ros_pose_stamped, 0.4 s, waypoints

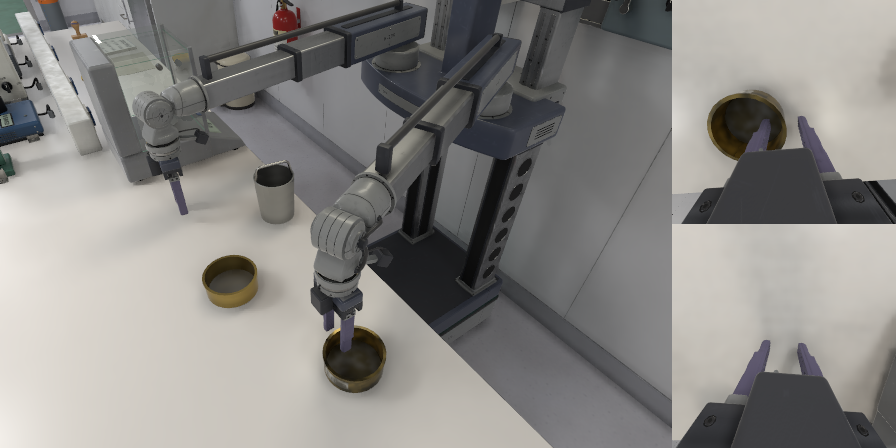R 801 -46 32, 0 0 -100, -14 -99 0, 40. L 705 458 32, 0 0 -100, 0 -100 0, 40. Camera 964 823 680, -43 -62 -66, -82 57 1
right_pose: {position: {x: 0.8008, y: -0.0459, z: 0.0319}, orientation: {x: 0.998, y: -0.068, z: -0.002, w: 0.000}}
right_gripper: {position: 0.0400}
left_pose: {position: {x: 0.7051, y: 0.4579, z: 0.0316}, orientation: {x: 1.000, y: 0.000, z: -0.001, w: 0.001}}
left_gripper: {position: 0.0400}

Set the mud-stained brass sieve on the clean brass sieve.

right_pose: {position: {x: 0.8008, y: -0.0460, z: 0.0298}, orientation: {x: 0.998, y: -0.068, z: -0.002, w: 0.000}}
left_pose: {position: {x: 0.7048, y: 0.4579, z: 0.0297}, orientation: {x: 1.000, y: 0.000, z: -0.001, w: 0.001}}
left_gripper: {position: 0.0000}
